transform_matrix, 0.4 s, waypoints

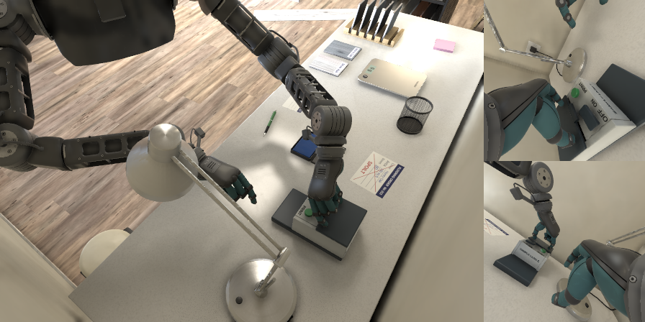R 574 139 124, 43 27 -86, 72 47 50, 41, tips 15 8 124, 15 85 126, 6 44 74, -10 40 66. L 689 328 100, 42 24 -88, -52 86 -1, 42, tips 11 -8 124, 13 -86 125, 6 -44 74, -10 -40 66. Camera 1008 -15 823, -60 22 -77, 40 91 -5
right matrix: -0.543 0.724 0.427 0.574 0.840 0.471 0.269 0.139 -0.006 0.504 -0.864 0.124; gripper: 0.041; thumb: 0.015 0.008 0.124; index: 0.015 0.085 0.126; middle: 0.006 0.044 0.074; ring: -0.010 0.040 0.066
left matrix: -0.748 -0.516 0.418 0.689 -0.458 0.857 0.237 0.328 -0.481 -0.015 -0.877 0.100; gripper: 0.042; thumb: 0.011 -0.008 0.124; index: 0.013 -0.086 0.125; middle: 0.006 -0.044 0.074; ring: -0.010 -0.040 0.066

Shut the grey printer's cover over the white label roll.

right matrix: -0.538 0.729 0.422 0.572 0.843 0.469 0.264 0.138 -0.006 0.498 -0.867 0.123; thumb: 0.015 0.009 0.124
left matrix: -0.762 -0.514 0.395 0.675 -0.456 0.858 0.236 0.323 -0.460 0.000 -0.888 0.130; gripper: 0.084; thumb: 0.023 0.021 0.119; index: 0.020 -0.114 0.120
